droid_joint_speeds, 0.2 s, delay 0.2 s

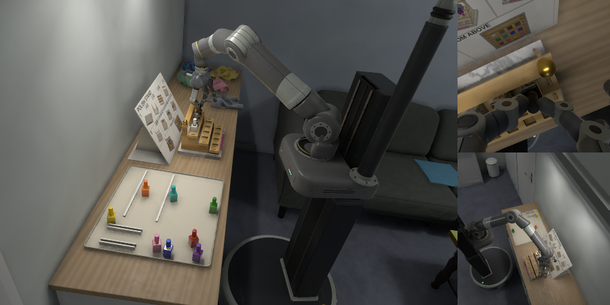R joints 25 56 -46 76 18 73 32, 453 -535 956, -4 -5 -100, -60 -80 7, 9, tips 0 -18 175, 30 96 176, 0 15 178, -30 95 176. Torso joints 797. Base. Camera 558 920 1687, -16 -81 -57, -99 10 13

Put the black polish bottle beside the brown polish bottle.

[0.00, -0.01, 0.00, 0.00, -0.01, 0.01, 0.00, 0.92, 0.000, -0.029, 0.005, 0.000, 0.000, 0.000, 0.000, 0.032, 0.008, 0.000, 0.000, 0.000, 0.000, 0.000, 0.000, 0.00]
